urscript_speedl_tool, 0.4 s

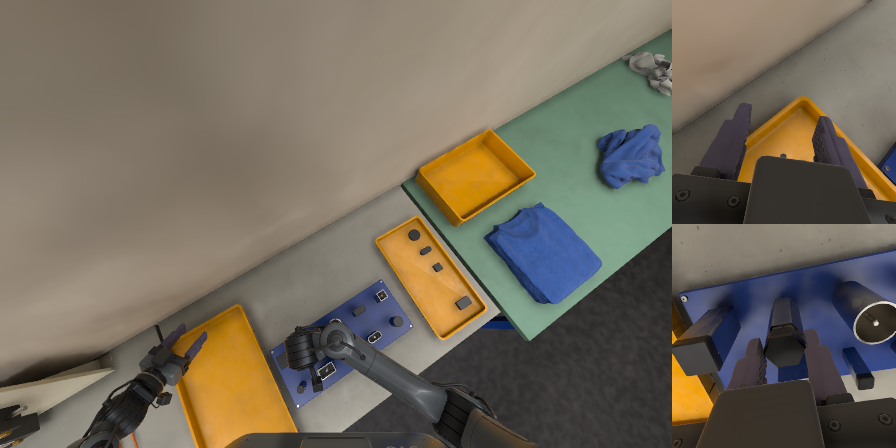R -76 843 -49, -1 100 0, 85 1 52, 38. L -405 800 -22, 25 62 75, 95 0 -31, 59. Base. Head 0 69. Camera 971, 0 93 36, 100 0 0

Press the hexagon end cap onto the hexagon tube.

speedl(in_tool([0.000, 0.000, 0.032, 0.00, 0.00, 0.00]), a=5) # right
rq_move(255) # right
speedl(in_tool([0.000, 0.000, 0.000, 0.00, 0.00, 0.00]), a=5) # left
rq_move(96) # left
set_base([0.000, 0.000, 0.000])
set_head([0.00, 0.00])
